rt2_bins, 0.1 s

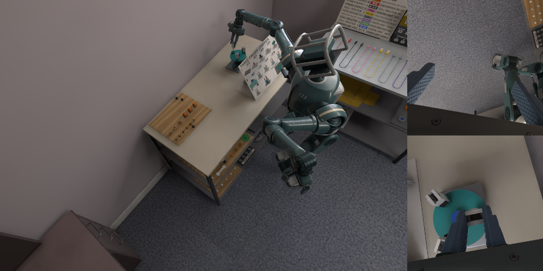R 288 -728 190, 40 30 -87, 60 -80 0, 22. L 314 475 379, 0 0 -100, 0 -100 0, 110. Base. Camera 650 829 1548, 2 -52 -85, -97 21 -15

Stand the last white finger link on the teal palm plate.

0 128 128 128 128 128 128 223 128 128 128 128 128 128 0 128 128 128
